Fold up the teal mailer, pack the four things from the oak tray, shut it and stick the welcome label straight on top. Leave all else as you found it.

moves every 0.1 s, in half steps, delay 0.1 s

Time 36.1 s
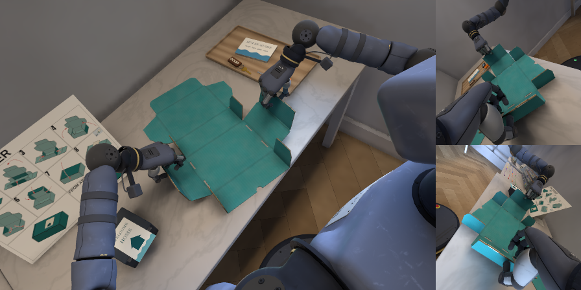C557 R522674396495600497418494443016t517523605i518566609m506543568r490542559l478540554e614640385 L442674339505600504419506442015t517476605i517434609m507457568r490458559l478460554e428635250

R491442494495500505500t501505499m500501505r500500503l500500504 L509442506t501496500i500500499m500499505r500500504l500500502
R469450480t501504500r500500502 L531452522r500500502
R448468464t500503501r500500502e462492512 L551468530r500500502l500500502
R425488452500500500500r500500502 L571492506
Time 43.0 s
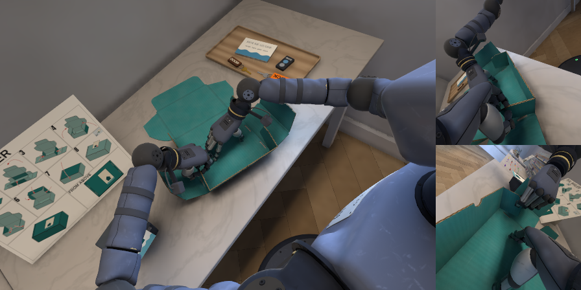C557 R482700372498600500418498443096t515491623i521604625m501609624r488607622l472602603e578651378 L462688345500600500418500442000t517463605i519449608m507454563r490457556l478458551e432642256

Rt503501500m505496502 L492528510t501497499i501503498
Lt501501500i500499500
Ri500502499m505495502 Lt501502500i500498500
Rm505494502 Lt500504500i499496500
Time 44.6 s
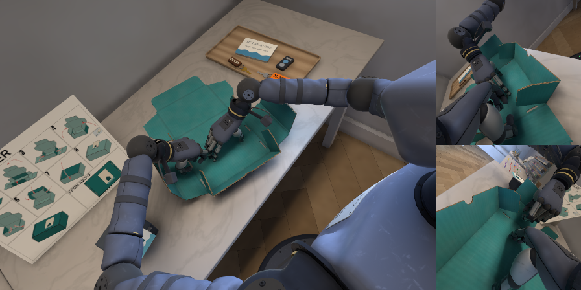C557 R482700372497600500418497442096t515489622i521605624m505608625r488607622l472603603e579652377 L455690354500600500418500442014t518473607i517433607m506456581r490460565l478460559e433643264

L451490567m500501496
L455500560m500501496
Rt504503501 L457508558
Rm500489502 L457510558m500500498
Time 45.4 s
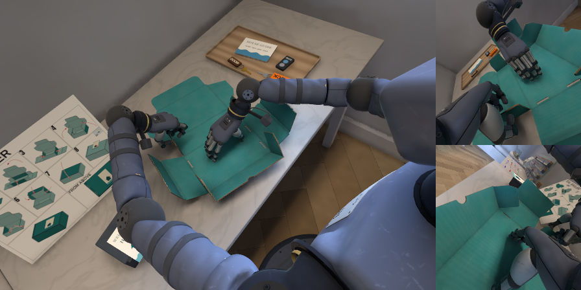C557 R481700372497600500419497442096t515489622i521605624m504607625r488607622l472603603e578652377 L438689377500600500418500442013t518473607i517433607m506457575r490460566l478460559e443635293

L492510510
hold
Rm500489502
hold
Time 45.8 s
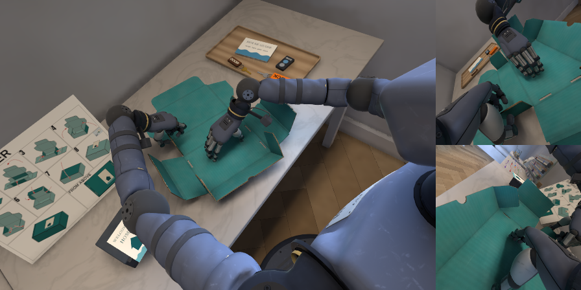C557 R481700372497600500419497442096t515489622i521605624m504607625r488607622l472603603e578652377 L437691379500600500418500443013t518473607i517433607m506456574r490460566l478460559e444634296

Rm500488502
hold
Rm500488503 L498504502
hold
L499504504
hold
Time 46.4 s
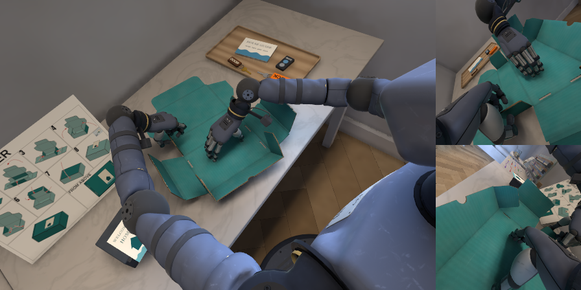C557 R481700372497600500419497442096t515489622i521605624m504607625r488607622l472603603e578652377 L437691378500600500418500442013t518473607i517433607m506456574r490460566l478460559e444634296

hold
Rm500487502 L498502502
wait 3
Rt505503500
hold
Rt505503501m501486503
Rt504504501
hold
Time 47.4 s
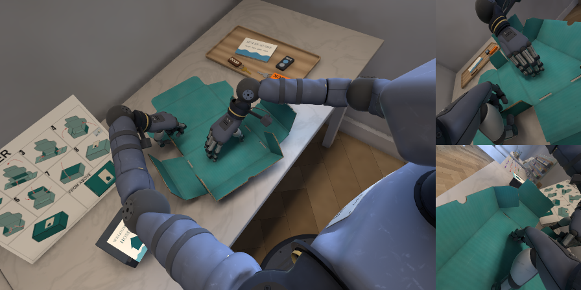C557 R481700372497600500419497442096t516488622i521605624m504607625r488607622l472603603e578652377 L436691379500600500418500442013t518473607i517433607m506456574r490460566l478460559e445634297

hold
hold
Rm500486502
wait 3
Lt500498500i500501501
Rm500485502 Lt500495500i501504501
Rt503504501 Li501505500
Li501505500
Li500505500
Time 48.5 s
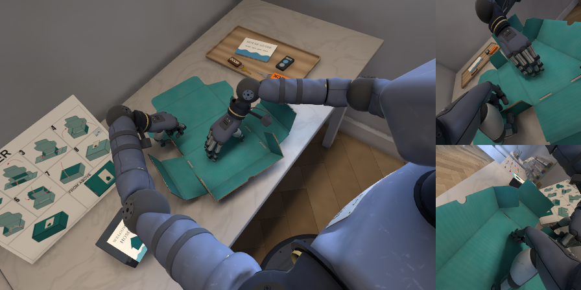C557 R481700372497600499419497442096t516489622i521605624m504607625r488607622l472603603e578652377 L436691379500600500418500442008t518469607i518436608m506456574r490460566l478460559e445634297

Lt500499500i500505500
Lt500498500i500505500
Lt500497500i501505500
Lt500497500i501505500
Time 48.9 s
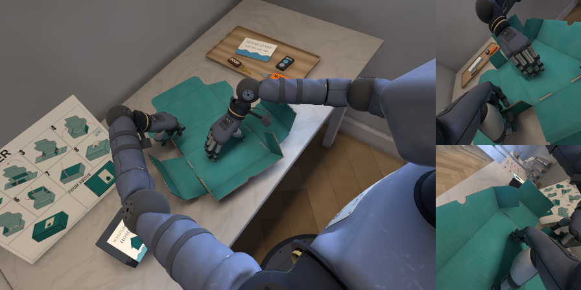C557 R481700371497600499419497442096t515488622i521605624m504607625r488607622l472603603e578652377 L436691379500600500418500442003t518467607i518442608m506456574r490460566l478460559e445634297

Lt500500499i501505500
Lt500500499i500501499
Lt501494496i501505496m500500498r500500499l500500499
Lt502486492i503512491m500500497r500500497l500500497
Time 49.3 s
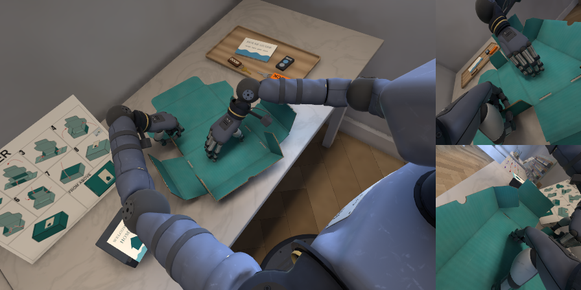C557 R481700371497600499419497442096t515488622i521605624m504607625r488607622l472603603e578652377 L436691379500600500418500442000t518466606i519447608m506456574r490460566l478460559e445634297

L499498504500504500500t503479487i504517487m500500497l501500497
Rm501485502 L501490504502508502500m500500497r500500497
L507480496505506503500t503479487i504517488m500500497r500500497l501499498
L515474483507502505500t503478486i504518486m500500497l500500498e464510446
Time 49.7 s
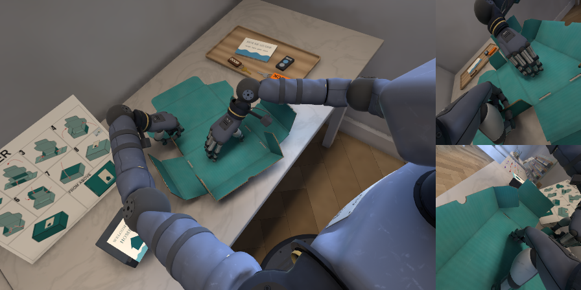C557 R481700372497600499419497442096t515488622i521605624m504607625r488607622l472603603e578652377 L437691379499600500416500445000t518463606i519449606m506455572r490460563l479460556e445633297

L522472467509500504500i505519485m500500497r500500497l500500498e456514427
L530476457509500504500t503477483m500500497r500500497l500500498e461518420
Rm499485502 L535484452509500504500e467520421
L539492451507500505500m500500497r500499498l500499498
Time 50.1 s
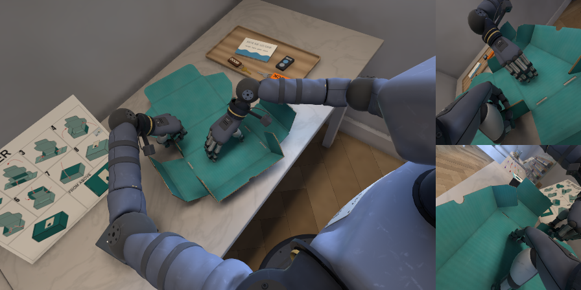C557 R481700371497600499419497442096t516489622i521605624m506605625r488607622l472603603e578652377 L441687373495600506416500446000t517464608i519450608m506454568r490460559l479460554e437637283

Rm497488503 L539504453507500503500
Rm497490503 L538514455507500503500
Rt501503501m497492503 L535524460505500503500t505476481m500501499r500499499l500499499
Rm497494502 L528532466505500503500
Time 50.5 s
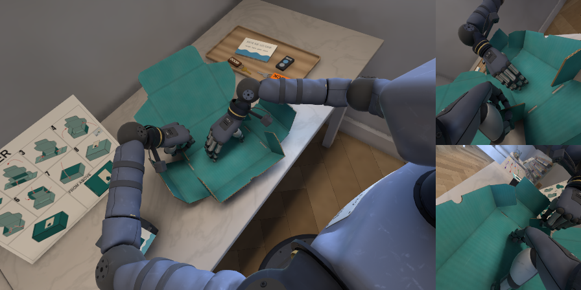C557 R482700371497600499419497442096t517490622i521605624m505601625r488607622l472603603e578652377 L448687363491599513416500446000t516464608i519450608m506453564r490459558l478459552e433641269

Rm498495502 L521534473504502501500m500501499
Rm498496502 L516534478502502500500m500501499r499499499
Rm498497502 L510534488500500500500
Rm498498502 L505530495
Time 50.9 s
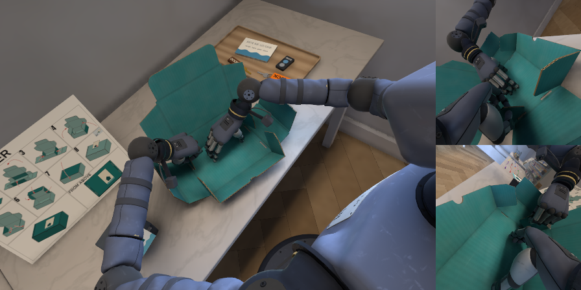C557 R482700371496600499419497442096t516490623i521605624m504601626r488607622l472603603e579652377 L452691357488598518416500446000t516464607i519450608m506454562r490458557l478458551e433643261

Rm498499502 L500530500
R505528505t502505502i500497501m499496501r500498500l500498501 L496532503
R504502501500506492500t500517502i500485501m500490499r500490500l500492504 Lt504477484r500499499
R502464498500508492500t500516501i500484501m501490499r500488500l500490505
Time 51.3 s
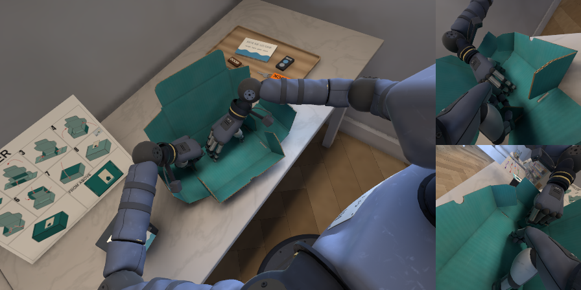C557 R482700371497600500419497442096t515492623i521605624m503602626r488606622l472602603e579652377 L454692357487597519416500446000t517464607i519450608m507454561r490458556l478458551e433644260

R503426493500518498500i500487500m502490499r500489500l500490504
R511408485498530502500t500502499m501495500r500489500l500495502 L492528502
R523414475497540507500t499500500i500497500m500495500r500496500l500497501
R528420468496546511500t500499500m500496500r500495500
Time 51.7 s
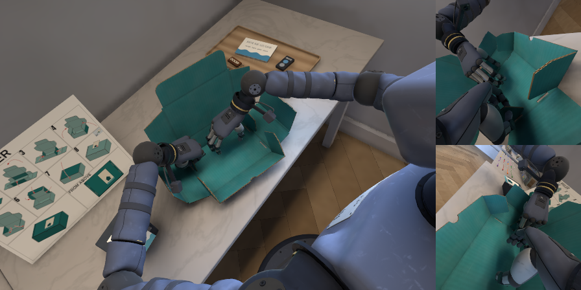C557 R484687368498600500412498453067t515507624i521588625m504591625r488592622l472590609e583649381 L454693357487597519416499446000t517465607i519451608m507454560r490457556l478458551e433644259

R529448451503552514500t500501500
R527482433512558516500
R524500421516560519500
R522502420519560521500
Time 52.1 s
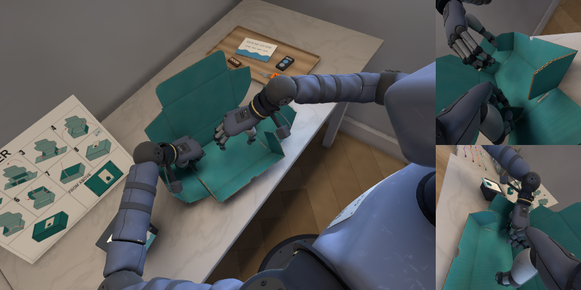C557 R491675358488599506401489488064t515507624i521587625m504587625r488587622l472589609e594652379 L454693357487597519416499446000t517465607i519451608m507454560r490457556l478458551e433644259

R519500425519560521500t500499500
R518502429516558519500
R513502446511544514500
R506502470508524507500
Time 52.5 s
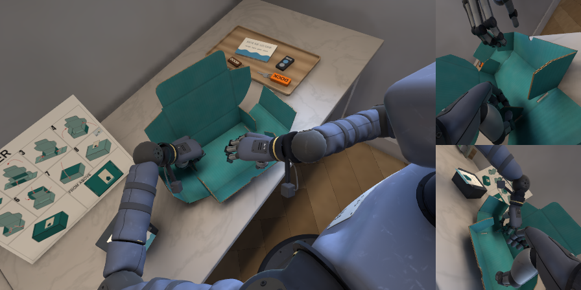C557 R496674342479594526408472528065t515507624i521586625m504587625r488587622l472589609e590668363 L454693357487597519416499446000t517465607i519451608m507454560r490457556l478458551e433644259

R500504492504510501500
hold
L493528504
hold
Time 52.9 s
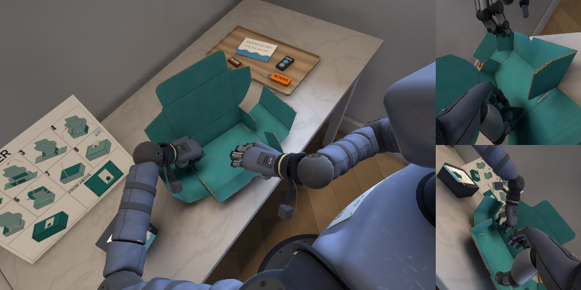C557 R498674337479592532413467538065t515507624i521586625m504587625r488587622l472589609e587672357 L454693357487597519416499446000t517465607i519451608m507454560r490457556l478458551e433644259

hold
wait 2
R493506508
R492506510
hold
